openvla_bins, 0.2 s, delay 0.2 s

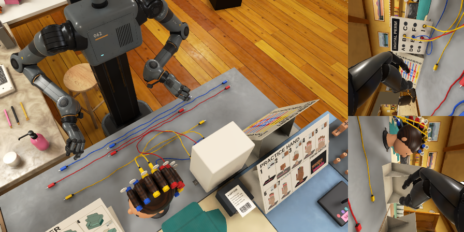R -442 167 1103, -34 94 9, 81 34 -48, 12, tips 16 26 124, 25 66 124, 6 44 75, -13 40 67. L 67 -107 1292, 76 26 60, -36 -60 72, 12, tips 16 -26 124, 25 -66 124, 6 -44 75, -13 -40 66. Camera 1196, -1 -54 -84

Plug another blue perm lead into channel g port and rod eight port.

104 137 149 133 152 156 31 128 128 128 128 128 128 128 128 128 128 128 128 128 120 153 131 113 107 31 128 128 128 128 128 128 128 128 128 128 128 128
